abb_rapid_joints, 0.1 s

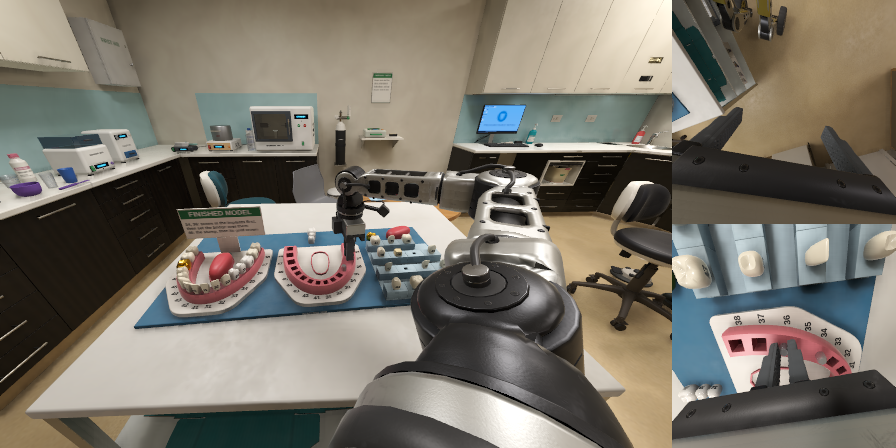R joints 68 96 -72 98 -88 86 138, 328 -531 915, 0 0 -100, -70 72 0, 12. L joints -15 140 39 84 138 -106 26, 377 298 1241, 0 0 -100, 0 100 0, 110. Torso joints 379. Base. Head -58 28. Camera 88 -77 1281, 47 -75 -47, -85 -53 0
T_ROB_R: MoveAbsJ [67.7,96.2,-71.6,97.8,-88.3,85.8,137.7], vmax, fine, tool0;
T_ROB_R: g_MoveTo 11.7;
T_ROB_L: MoveAbsJ [-14.6,139.9,39.1,84.3,138.1,-105.6,25.7], vmax, fine, tool0;
T_ROB_L: g_MoveTo 110.0;
Set_torso [379.3];
Set_base [0.0,0.0,0.0];
Set_head [-58.1,28.0];

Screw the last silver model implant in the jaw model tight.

T_ROB_R: MoveAbsJ [67.1,96.2,-71.1,97.8,-88.3,85.8,148.7], vmax, fine, tool0;
T_ROB_R: g_MoveTo 8.7;
Set_base [-0.2,0.0,0.0];
Set_head [-58.0,28.0];
